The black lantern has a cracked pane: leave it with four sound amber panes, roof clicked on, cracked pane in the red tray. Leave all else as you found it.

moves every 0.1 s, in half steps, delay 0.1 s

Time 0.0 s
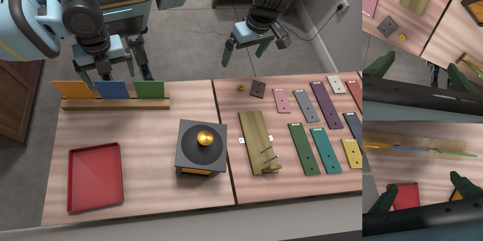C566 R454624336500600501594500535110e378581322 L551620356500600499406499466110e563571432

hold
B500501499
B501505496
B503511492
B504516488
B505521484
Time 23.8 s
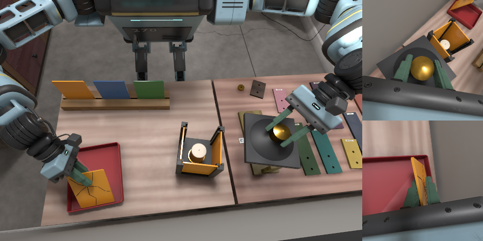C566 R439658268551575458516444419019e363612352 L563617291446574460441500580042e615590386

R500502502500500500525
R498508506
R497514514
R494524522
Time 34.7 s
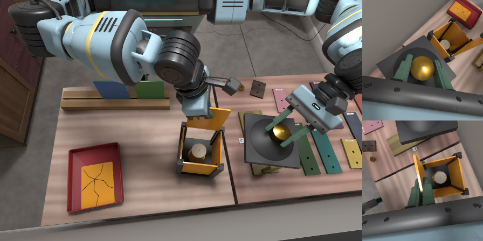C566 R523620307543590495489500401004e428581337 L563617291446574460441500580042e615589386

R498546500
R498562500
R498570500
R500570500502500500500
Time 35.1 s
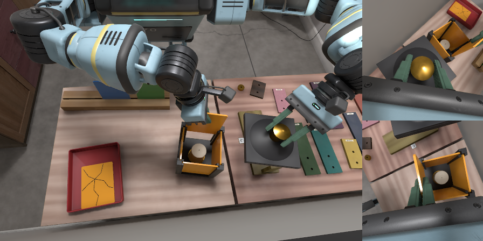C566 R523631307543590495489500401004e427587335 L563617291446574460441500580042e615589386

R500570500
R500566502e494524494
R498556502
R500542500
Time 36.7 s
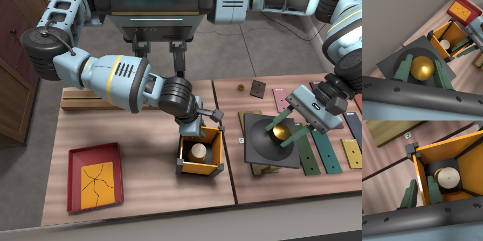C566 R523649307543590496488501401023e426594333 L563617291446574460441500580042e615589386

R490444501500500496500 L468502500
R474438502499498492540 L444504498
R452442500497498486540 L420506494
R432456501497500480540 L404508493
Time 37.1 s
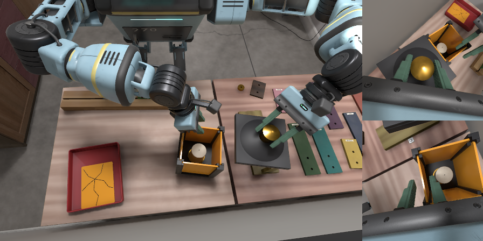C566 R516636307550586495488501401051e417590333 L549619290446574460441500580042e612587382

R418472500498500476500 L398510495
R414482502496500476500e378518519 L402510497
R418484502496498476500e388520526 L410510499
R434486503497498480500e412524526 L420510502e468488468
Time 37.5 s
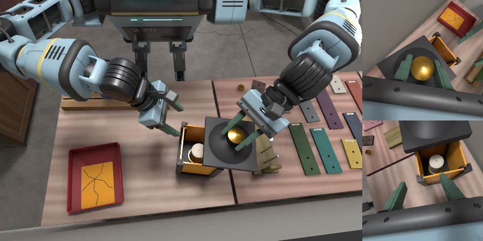C566 R499632307564576492489500401070e391594337 L530621289446574460441500580042e605582374

R454492501499500486500 L428512503
R476496500501500492500 L444512504
R492498499 L464506503
L480502503
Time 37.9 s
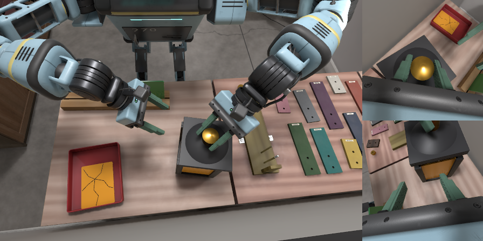C566 R492631307569572492489500401070e383597340 L517624290446574460441500580042e599580369

R500500500
hold
hold
hold
L500502502
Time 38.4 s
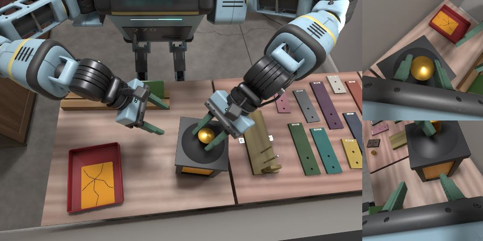C566 R492631307569572492489500401070e383597340 L517624290446574460441500581042e598580369

L500508502
L500512500
L500516500
L500518500
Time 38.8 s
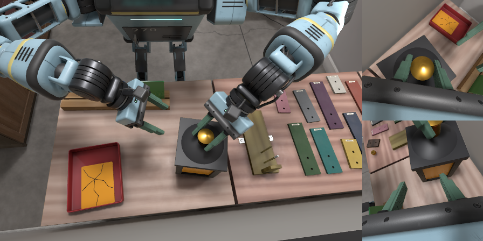C566 R492631307569572492489500401070e383597340 L516627290446574460441500581042e599580368

L500518500
L500520500
L498524500
L498532498
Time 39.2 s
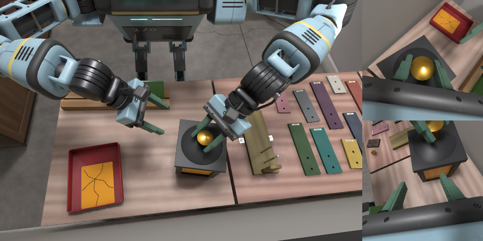C566 R493631308569572492489500401070e383597340 L516629290445573460441500580042e599581368

L496538498
L496544498
L496548498
hold
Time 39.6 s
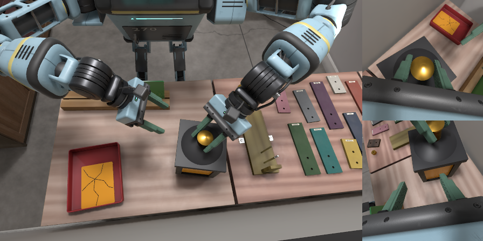C566 R493631308569572492489500401070e383597340 L516629290445572458440501580042e599582368

hold
L496542498
L496536498
L498522500
L500510500
L500502500
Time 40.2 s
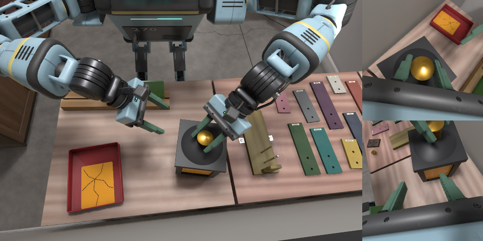C566 R492631308569572492489500401070e383597340 L516629290445573459440501580042e599581368

L500496500
L500494500
hold
hold
L500496500502500502510
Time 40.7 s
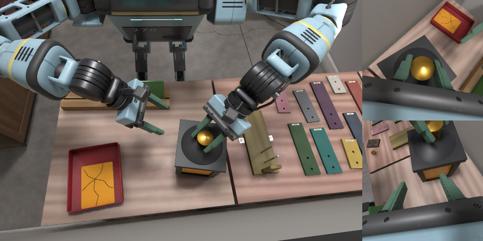C566 R492631307569572492489500401070e383597340 L517629290446574459440501580042e599581368

L500498500502500502512
hold
L500500502502500500536
L509486509
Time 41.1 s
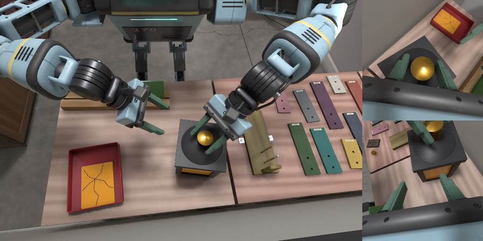C566 R492631307569572492489500401070e383597340 L517628290446574460440500580061e599581368

L523466518
L538442529
L546430535
L540438529
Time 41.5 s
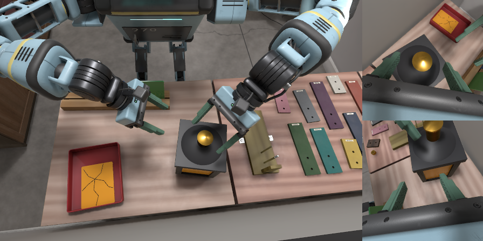C566 R492631307569572492489500401070e383597340 L523619295446574460440500580090e604578376

L529456520
L515478511
hold
L500500500
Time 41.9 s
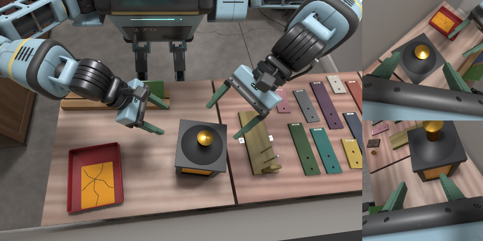C566 R492631307569572492489500401070e383597340 L528611299446574460440500580090e607578380

hold
hold
hold
hold
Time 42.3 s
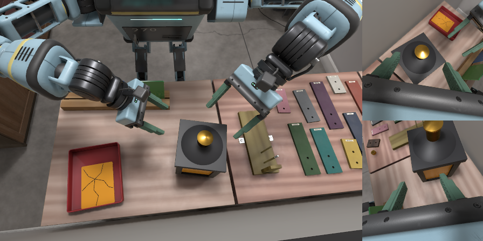C566 R492631307569572492489500401070e383597340 L528611299446574460440500580090e607578380

hold
hold
hold
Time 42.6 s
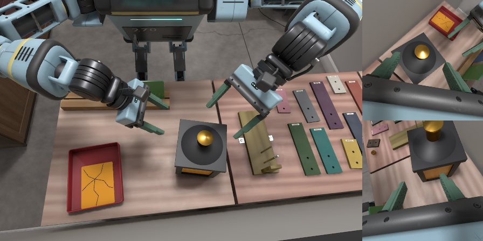C566 R492631307569572492489500401070e383597340 L528611299446574460440500580090e607578380

hold
hold
hold
hold
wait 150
done
